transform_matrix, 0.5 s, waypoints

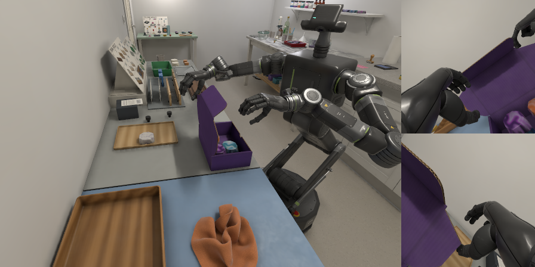R 644 -193 207, 57 7 -82, 81 11 58, 53, tips 15 13 125, 23 81 126, 7 81 125, -10 40 66, -22 39 60. L 560 109 218, 67 -29 -68, -62 28 -73, 53, tips 15 -13 124, 21 -81 125, 3 -81 125, -13 -82 121, -28 -83 109. Base. Camera 1078 614 590, -44 -71 -54, -85 52 1
right matrix: -0.130 0.809 0.574 0.644 0.992 0.106 0.075 -0.193 0.000 0.579 -0.816 0.207; gripper: 0.053; thumb: 0.015 0.013 0.125; index: 0.023 0.081 0.126; middle: 0.007 0.081 0.125; ring: -0.010 0.040 0.066; little: -0.022 0.039 0.060
left matrix: -0.404 -0.622 0.671 0.560 -0.915 0.281 -0.290 0.109 -0.008 -0.731 -0.682 0.218; gripper: 0.053; thumb: 0.015 -0.013 0.124; index: 0.021 -0.081 0.125; middle: 0.003 -0.081 0.125; ring: -0.013 -0.082 0.121; little: -0.028 -0.083 0.109
base: 0.000 0.000 0.000

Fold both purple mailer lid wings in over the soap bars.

right matrix: -0.130 0.809 0.573 0.644 0.992 0.106 0.075 -0.193 0.000 0.578 -0.816 0.207; thumb: 0.015 0.014 0.125; little: -0.021 0.039 0.059
left matrix: -0.717 -0.572 0.397 0.715 -0.697 0.587 -0.412 0.183 0.002 -0.572 -0.820 0.217; middle: 0.004 -0.081 0.125; ring: -0.012 -0.081 0.121; little: -0.028 -0.084 0.109
